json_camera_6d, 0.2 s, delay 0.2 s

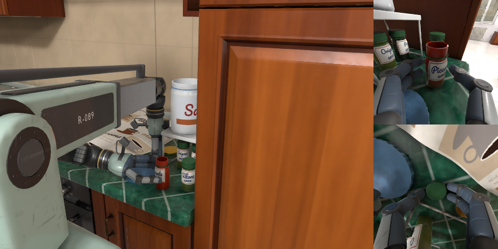R -105 111 992, -1 94 33, -2 -33 94, 44, tips 0 -31 146, 12 30 146, -12 30 146. L -79 142 834, 97 23 -5, -13 33 -93, 51, tips 0 35 145, 12 -33 147, -12 -33 147. Camera 461, 1 -94 -34
{"right": {"position": [-0.105, 0.111, 0.992], "rotation": [-1.000, -0.003, -0.024, -0.022, -0.334, 0.942], "gripper": 0.044, "thumb": [0.000, -0.031, 0.146], "index": [0.012, 0.030, 0.146], "middle": [-0.012, 0.030, 0.146]}, "left": {"position": [-0.079, 0.142, 0.834], "rotation": [0.199, -0.913, -0.355, -0.131, 0.334, -0.933], "gripper": 0.051, "thumb": [0.000, 0.035, 0.145], "index": [0.012, -0.033, 0.147], "middle": [-0.012, -0.033, 0.147]}}

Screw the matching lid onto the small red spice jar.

{"right": {"position": [-0.105, 0.113, 0.992], "rotation": [-1.000, -0.002, -0.024, -0.022, -0.334, 0.942], "gripper": 0.031, "thumb": [0.000, -0.023, 0.146], "index": [0.012, 0.024, 0.146], "middle": [-0.012, 0.024, 0.146]}, "left": {"position": [-0.077, 0.142, 0.834], "rotation": [0.200, -0.913, -0.355, -0.130, 0.335, -0.933], "gripper": 0.038, "thumb": [0.000, 0.028, 0.145], "index": [0.012, -0.026, 0.147], "middle": [-0.012, -0.026, 0.147]}}
